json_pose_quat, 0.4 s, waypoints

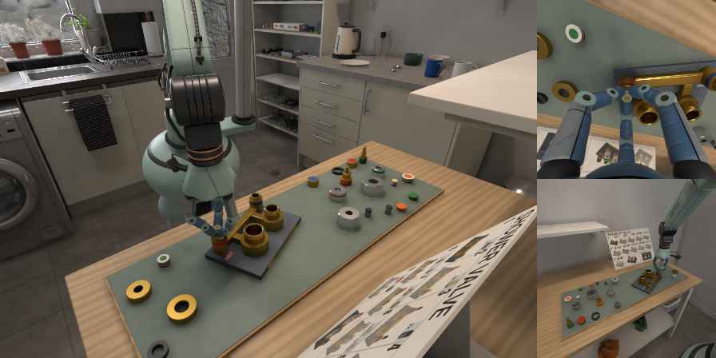R 437 -85 84, 0 0 -100, 0 100 0, 10, tips 0 -12 146, 11 6 146, -13 7 146. Base. Camera 901 -203 469, -77 39 -51, 46 89 -2
{"arm": {"position": [0.437, -0.085, 0.084], "rotation": [0.002, 0.000, -1.000, -0.002], "gripper": 0.010, "thumb": [0.000, -0.012, 0.146], "index": [0.011, 0.006, 0.146], "middle": [-0.013, 0.007, 0.146]}, "base": [0.000, 0.000, 0.000]}

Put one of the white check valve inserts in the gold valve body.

{"arm": {"position": [0.437, -0.085, 0.081], "gripper": 0.014, "thumb": [0.000, -0.015, 0.147], "index": [0.014, 0.008, 0.147], "middle": [-0.016, 0.008, 0.147]}}
